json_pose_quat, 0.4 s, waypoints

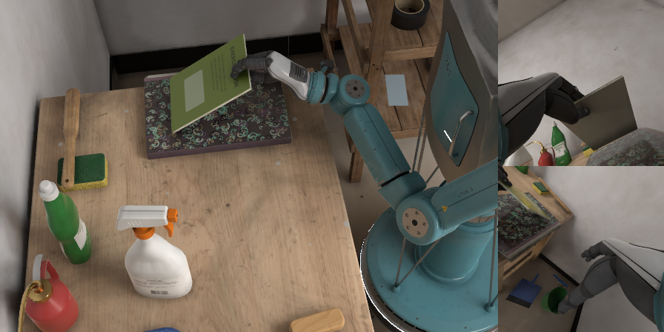R 446 -389 184, 0 0 -100, 100 0 0, 96, tips 15 -12 123, 21 106 124, 4 106 125. L 543 -110 138, 90 -27 -35, -37 -3 -93, 0, tips 16 -41 123, 22 -55 126, 7 -55 126. Camera 589 775 1116, -3 -56 -83, -99 11 -4
{"right": {"position": [0.446, -0.389, 0.184], "rotation": [0.000, 0.707, 0.707, 0.000], "gripper": 0.096, "thumb": [0.015, -0.012, 0.123], "index": [0.021, 0.106, 0.124], "middle": [0.004, 0.106, 0.125]}, "left": {"position": [0.543, -0.110, 0.138], "rotation": [0.310, -0.534, 0.624, -0.479], "gripper": 0.000, "thumb": [0.016, -0.041, 0.123], "index": [0.022, -0.055, 0.126], "middle": [0.007, -0.055, 0.126]}}

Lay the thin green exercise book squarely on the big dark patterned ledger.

{"left": {"position": [0.545, -0.114, 0.126], "rotation": [0.312, -0.537, 0.621, -0.478], "thumb": [0.020, -0.069, 0.109], "index": [0.019, -0.031, 0.113], "middle": [0.005, -0.040, 0.117]}}
